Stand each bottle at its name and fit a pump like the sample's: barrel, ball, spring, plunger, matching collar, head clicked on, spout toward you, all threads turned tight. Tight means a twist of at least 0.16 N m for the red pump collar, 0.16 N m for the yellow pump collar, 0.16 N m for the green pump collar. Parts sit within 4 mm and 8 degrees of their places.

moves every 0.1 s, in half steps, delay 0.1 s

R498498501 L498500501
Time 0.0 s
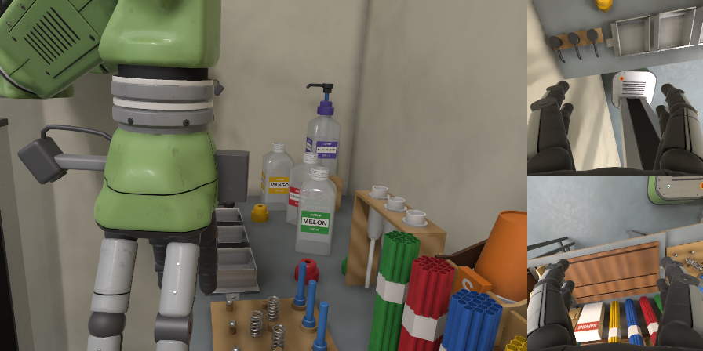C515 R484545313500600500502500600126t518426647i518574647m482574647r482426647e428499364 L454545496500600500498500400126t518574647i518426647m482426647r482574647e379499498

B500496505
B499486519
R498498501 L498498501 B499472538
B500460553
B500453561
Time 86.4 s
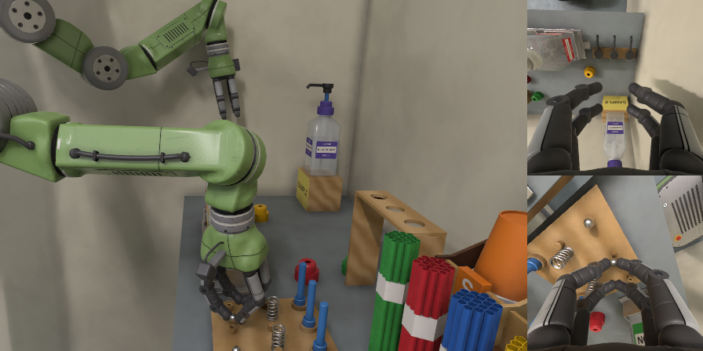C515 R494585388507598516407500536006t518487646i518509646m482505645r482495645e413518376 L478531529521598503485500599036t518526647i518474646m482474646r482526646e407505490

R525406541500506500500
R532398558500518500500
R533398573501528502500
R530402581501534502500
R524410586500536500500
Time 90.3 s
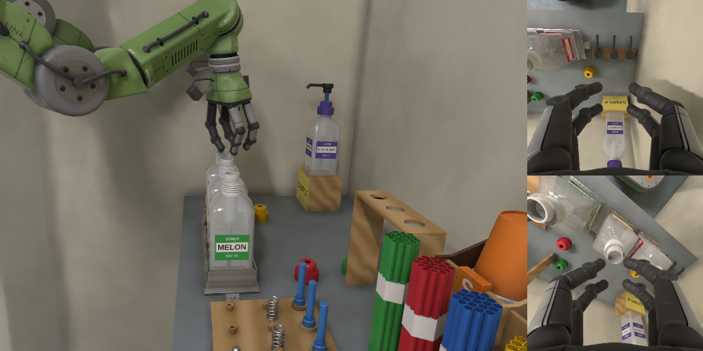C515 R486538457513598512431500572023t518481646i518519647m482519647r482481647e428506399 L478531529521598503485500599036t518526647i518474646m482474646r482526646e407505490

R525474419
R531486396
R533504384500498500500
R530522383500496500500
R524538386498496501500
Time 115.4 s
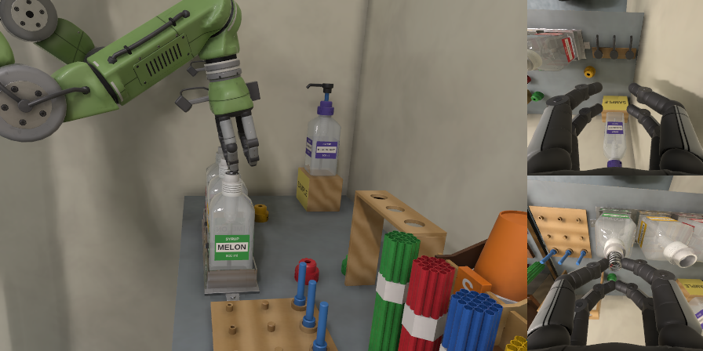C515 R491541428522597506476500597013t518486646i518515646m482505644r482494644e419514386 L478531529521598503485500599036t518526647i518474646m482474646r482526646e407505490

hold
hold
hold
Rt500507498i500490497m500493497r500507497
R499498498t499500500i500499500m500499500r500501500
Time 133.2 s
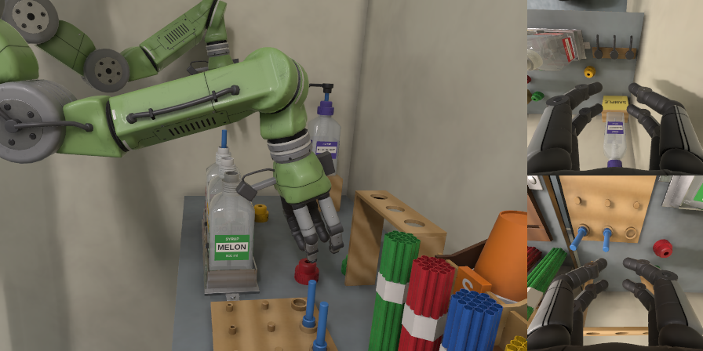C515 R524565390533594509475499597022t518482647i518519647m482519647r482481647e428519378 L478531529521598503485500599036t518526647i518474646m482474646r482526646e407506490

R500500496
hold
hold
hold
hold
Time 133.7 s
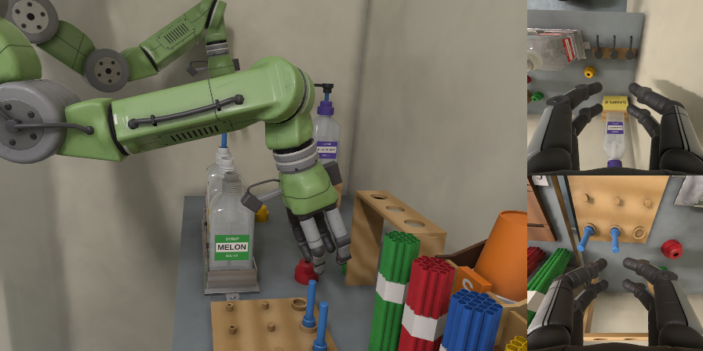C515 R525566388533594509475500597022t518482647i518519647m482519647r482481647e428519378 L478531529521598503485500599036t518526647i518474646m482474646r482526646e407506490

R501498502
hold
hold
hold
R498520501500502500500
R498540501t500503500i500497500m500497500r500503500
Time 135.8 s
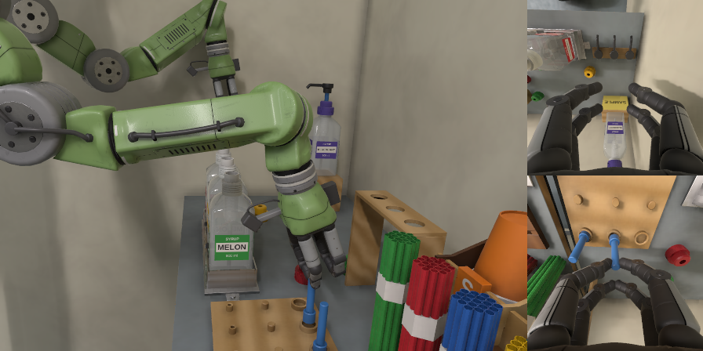C515 R525571389534594509476500597006t518490646i518512647m482505645r482495645e427519378 L478531529521598503485500599036t518526647i518474646m482474646r482526646e407506490

R477426553498494501500
R470418575500494500500
R462418585500492500500
R455422591501490502500
R452428593501490502500
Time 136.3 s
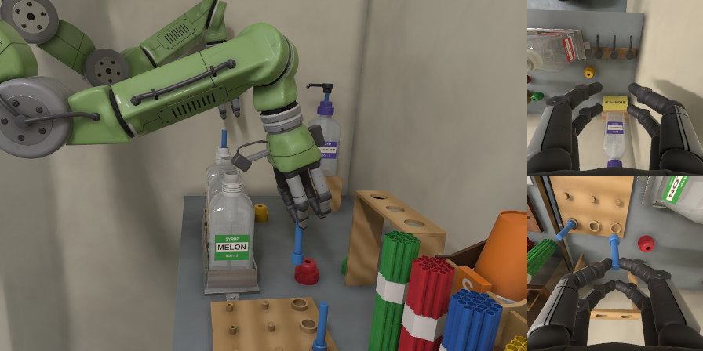C515 R518551407533594510470501595006t518490646i518512647m482505645r482495645e426517383 L478531529521598503485500599036t518526647i518474646m482474646r482526646e407506490

R450430593501490502500
R444434594501490502500
R442434595500490500500
R437438595500492500500
R435440594501492502500
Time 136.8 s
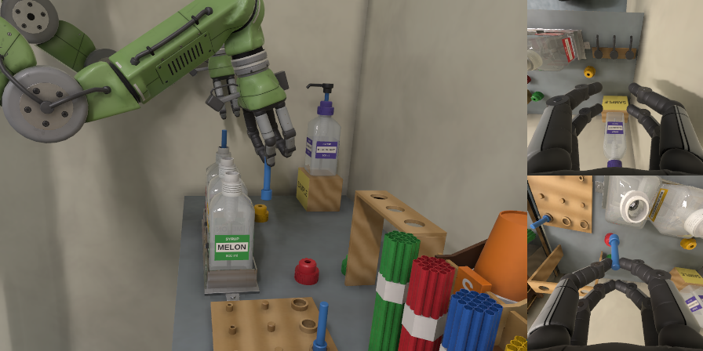C515 R504533432533594512462501593006t518490646i518512647m482505645r482495645e426513391 L478531529521598503485500599036t518526647i518474646m482474646r482526646e408506490

R433444591
R436446587
R445454574
R457466554
R477482527
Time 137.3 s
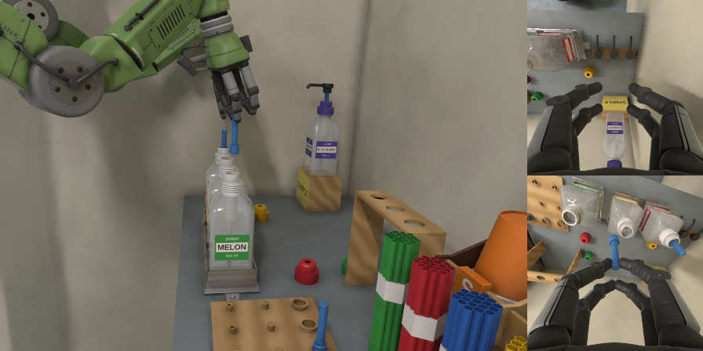C515 R488520454532594513460501592006t518490646i518512647m482505645r482495645e426506401 L478531529521598503485500599036t518526647i518474646m482474646r482526646e408506490

R492492506
hold
hold
hold
hold
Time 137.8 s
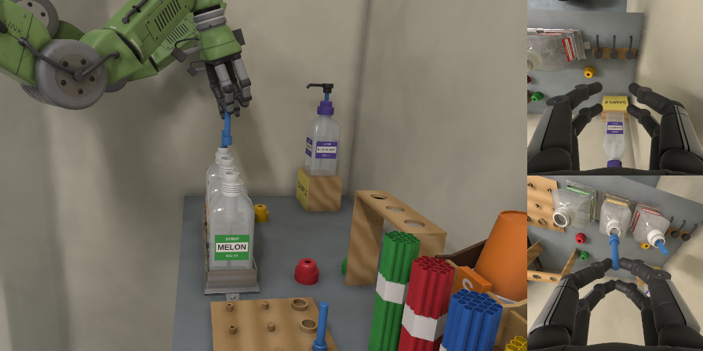C515 R486518457531594513460500592006t518490646i518512647m482505645r482495645e426505402 L478531529521598503485500599036t518526647i518474646m482474646r482526646e408506490

R498498496
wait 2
R498514496502500499500
R498532496
R500540496502500499500
R500542496
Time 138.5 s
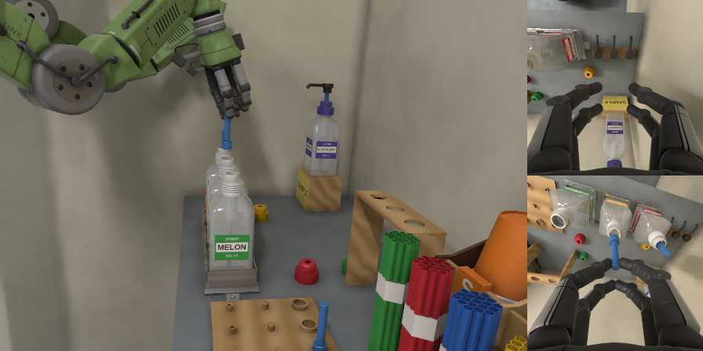C515 R486523456531594514460500592006t518490646i518512647m482505645r482495645e425509400 L478531529521598503485500599036t518526647i518474646m482474646r482526646e408506490

R498546496
R497544499
R499538498
R498530496
R498516496
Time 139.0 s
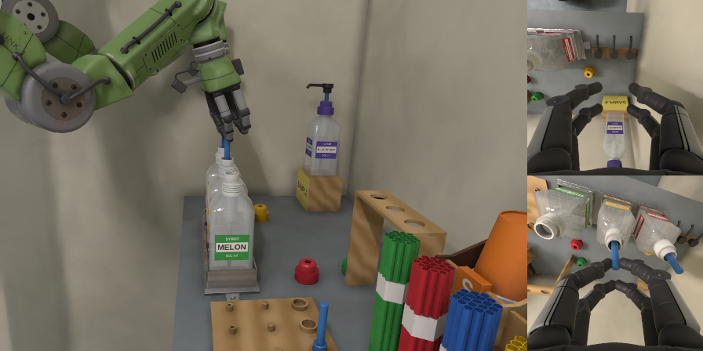C515 R486534456531594514460500592006t518490646i518512647m482505645r482495645e422514397 L478531529521598503485500599036t518526647i518474646m482474646r482526646e407506490

hold
hold
hold
Rt500513494i500480491m500484492r500516492
Rt500505499i500493498m500494498r500506498
Rt500499500i500501500m500501500r500499500
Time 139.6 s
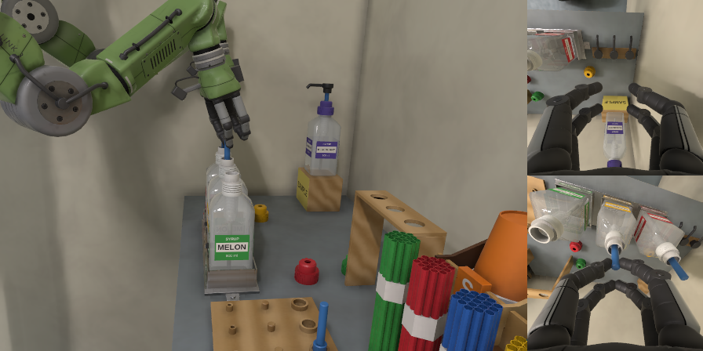C515 R486535456532594514460500591007t518490647i518512647m482505646r482494645e422514397 L478531529521598503485500599036t518526647i518474646m482474646r482526646e408506490

Rt500499500i500501500
Rt500498499i500502499m500501499r500499499
R497494499t500498499i500502499m500502499r500498499
R497478499t500495499i500505499m500507500r500493500
R498462496t500493500i500507500m500511501r500489501
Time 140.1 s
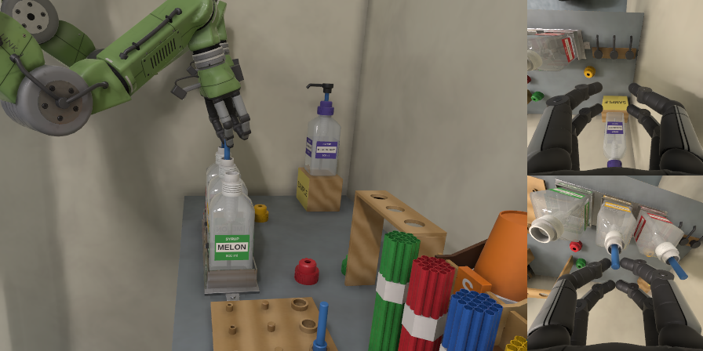C515 R486534456532594514460500592014t518486646i518516646m482509645r482491645e422514397 L478531529521598503485500599036t518526647i518474646m482474646r482526646e408506490

R504460489500502500500i500504500m500510501r500490501
R511466477500506500500t500498500i500500501m500505501r500495501
R524484453500512500500i500498500
R536502427500518500500t500501500
R547522406500526500500
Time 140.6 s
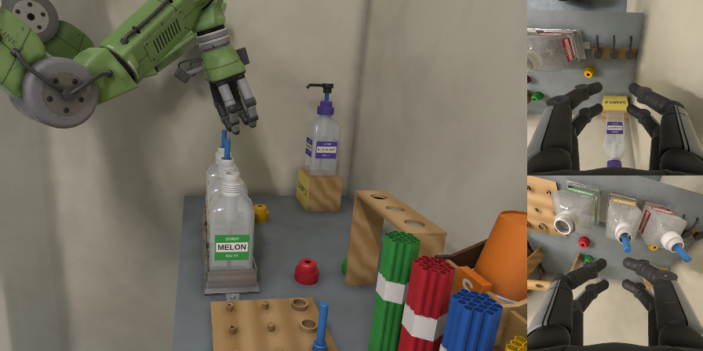C515 R491528447533594512467499595022t518481646i518519647m482518646r482482646e424512396 L478531529521598503485500599036t518526647i518474646m482474646r482526646e408506490

R553536394500532500500
R554546391500536500500m500501500r500499500
R552550392500538500500
R550552393497538499500
R549554394497538499500
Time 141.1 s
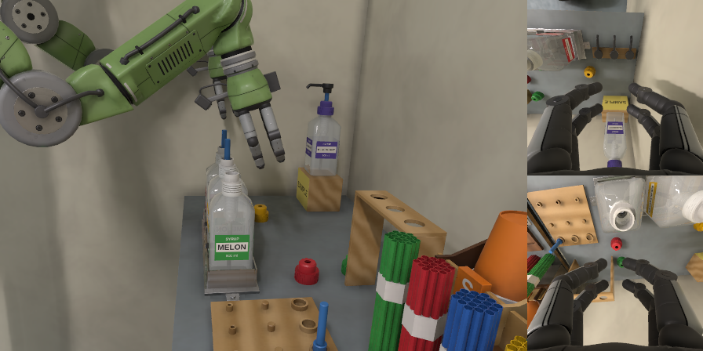C515 R506540419534594501499499600021t518482646i518518647m482519646r482481646e424517387 L478531529521598503485500599036t518526647i518474646m482474646r482526646e407506490

R548554397499538498500
R548556397499536498500
R545558396497534499500
R547558395499530498500
R545556396500522500500
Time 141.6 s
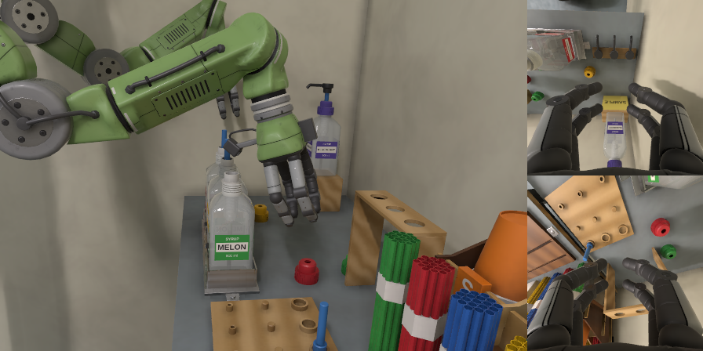C515 R519555391533594490530500595021t518482646i518518647m482519646r482481646e426519381 L478531529521598503485500599036t518526647i518474646m482474646r482526646e407506490

R543554401500512500500
R535546416
R523532438
R513516467
R504504489
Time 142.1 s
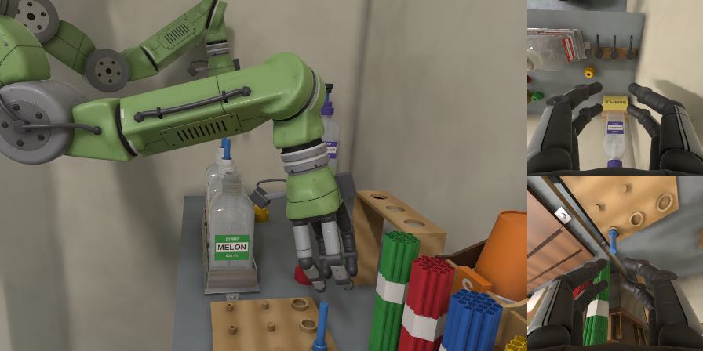C515 R527566372532594489535499594021t518482646i518518647m482519646r482481646e431518377 L478531529521598503485500599036t518526647i518474646m482474646r482526646e407506490

hold
hold
hold
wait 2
R498498501
hold
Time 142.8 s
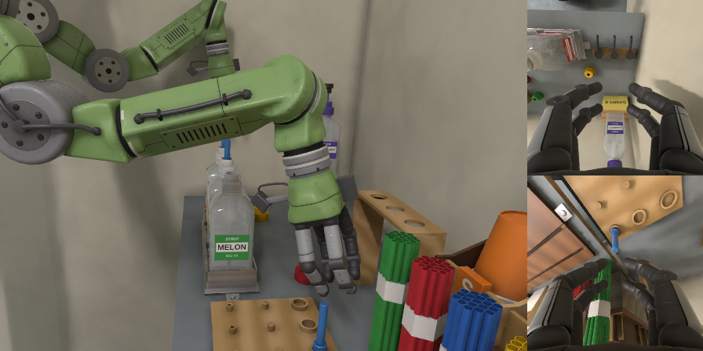C515 R527566372532594488535500594021t518482646i518518647m482519646r482481646e431518377 L478531529521598503485500599036t518526647i518474646m482474646r482526646e407506490

R498498501
hold
hold
R500520500499502498500
R500540500t500502500i500497500m500498500r500502500
R498548501t500504500i500495500m500495500r500505500
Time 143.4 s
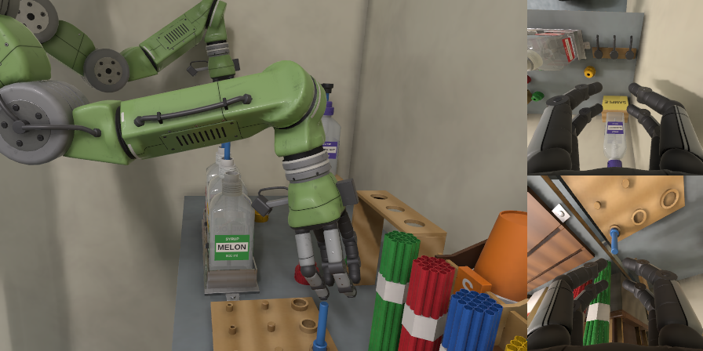C515 R528570372532594487536500593020t518482646i518518647m482519646r482481646e430519377 L478531529521598503485500599036t518526647i518474646m482474646r482526646e407506490

R498544501t500504500
R497528499t500504500i500495500m500495500r500505500
R497508499500500500500t500504500i500495500m500495500r500505500
Rt500504500i500495500m500495500r500505500
Rt500499500i500500499m500495500r500505500
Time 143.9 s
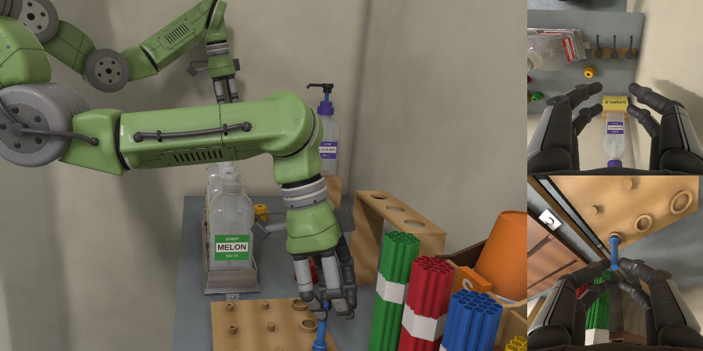C515 R528576372532594487536500593009t518487647i518512647m482511647r482489647e430519377 L478531529521598503485500599036t518526647i518474646m482474646r482526646e407506490

Rt500499500i500500499m500495500r500505500
Rm500495500r500505500
Rt500502499i500498499m500499499r500501499
Rt500509497i500489496m500491495r500509495
R497494499t500515494i500480491m500482490r500518490
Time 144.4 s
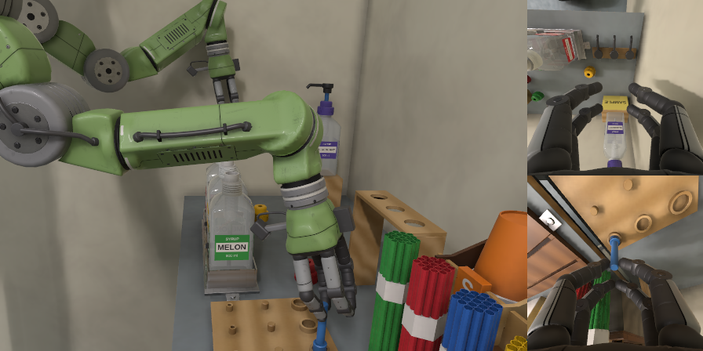C515 R528577372532594487536500593009t518487646i518512646m482507646r482493646e430519377 L478531529521598503485500599036t518526647i518474646m482474646r482526646e407506490

R497478499t500517492i500475487m500477487r500523487
R498460501
R491446513500498500500i500476488m500479488r500521488
R479436530500494500500
R465424551500490500500
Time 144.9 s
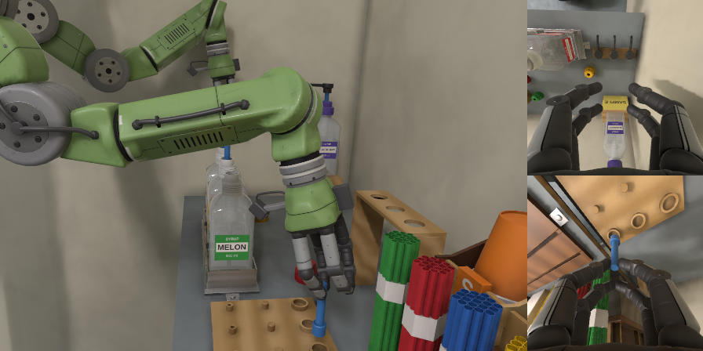C515 R526566375533594488534500594006t518489646i518511646m482505645r482495645e429519378 L478531529521598503485500599036t518526647i518474646m482474646r482526646e407506490

R454414569500486500500
R447414579500482500500
R445416583501478502500
R444418585501476502500
R443418588501476502500
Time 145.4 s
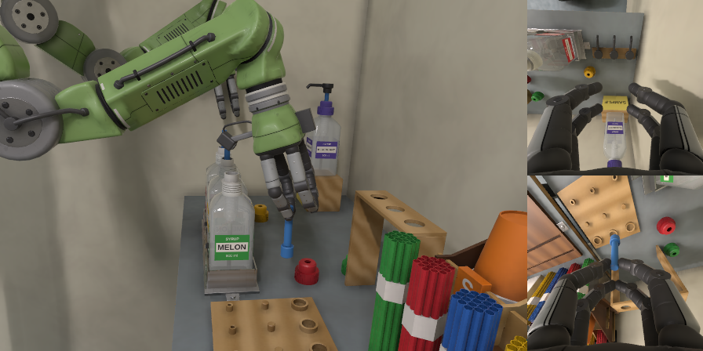C515 R512544396535594494518500598006t518489646i518511646m482505645r482495645e423518381 L478531529521598503485500599036t518526647i518474646m482474646r482526646e408506490

R440422587501476502500
R439422590501476502500
R439426590501478502500
R440430587501480502500
R446444573501486502500
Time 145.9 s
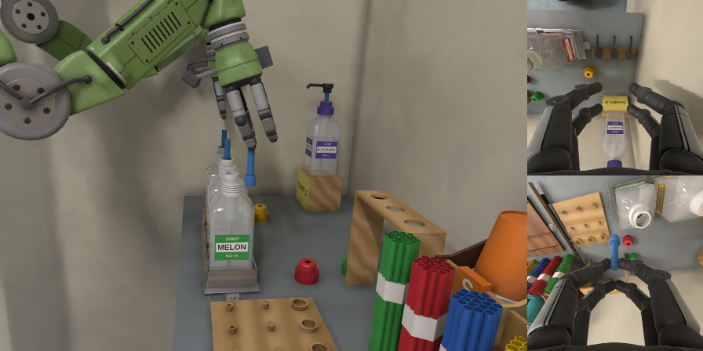C515 R497524419535594501498500600006t518489646i518511646m482505645r482495645e422511387 L478531529521598503485500599036t518526647i518474646m482474646r482526646e408506490

R458460556500490500500
R477478531
R491492509
hold
hold
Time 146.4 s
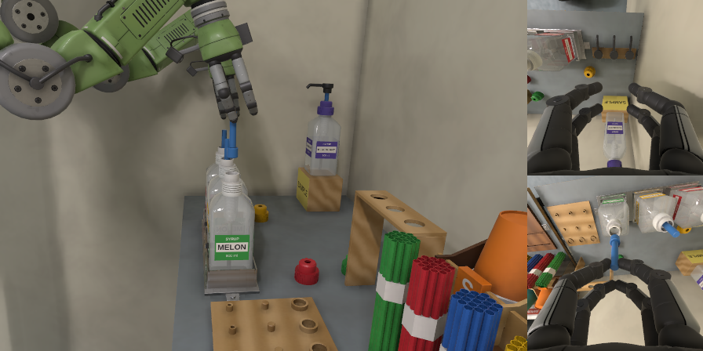C515 R491518427535594502494500600006t518489646i518511646m482505645r482495645e421508389 L478531529521598503485500599036t518526647i518474646m482474646r482526646e408506490

Re488472490
Re488472490
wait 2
R498500496
Re488474490
Re488472490
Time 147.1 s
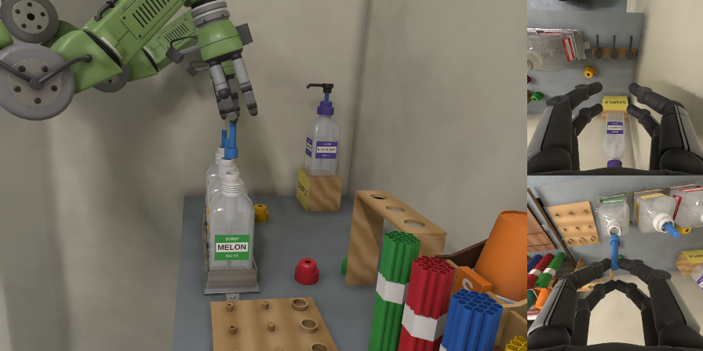C515 R491519427535594502494500600006t518489646i518511646m482505645r482495645e421508389 L478531529521598503485500599036t518526647i518474646m482474646r482526646e408506490

Re488472490
R497498499
hold
R497506499
R497522499
R497536499e490518494
R498542496e486514489
R496544497e484514486
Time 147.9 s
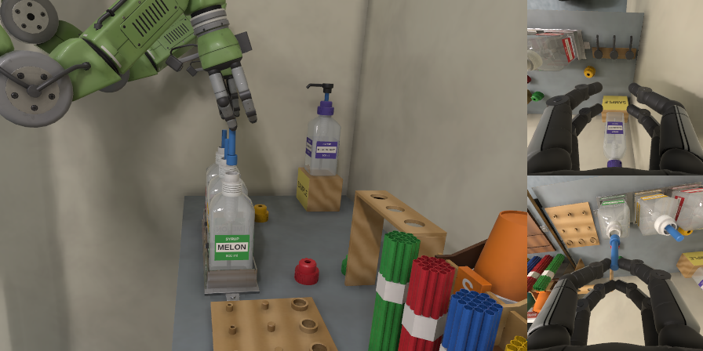C515 R491524427535594502494500600006t518489646i518511646m482505645r482495645e419511387 L478531529521598503485500599036t518526647i518474646m482474646r482526646e408506490

R497544499e488520490 Le503500501
R497540499
R499534498
R499524498
hold
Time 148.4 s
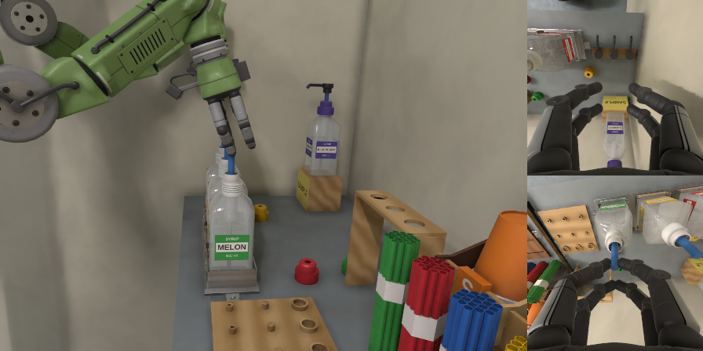C515 R491535427535594502494500600006t518489646i518511646m482505645r482495645e416515385 L478531529521598503485500599036t518526647i518474646m482474646r482526646e408506490

hold
hold
Rt500508497i500487495m500489495r500511495 L504500480501498502500
R498496496t501500500i500499500m500499500r500501500 L508502458499494503500
Rt500499500i500501500m500501500r500499500 L516504428498490505500e505494473
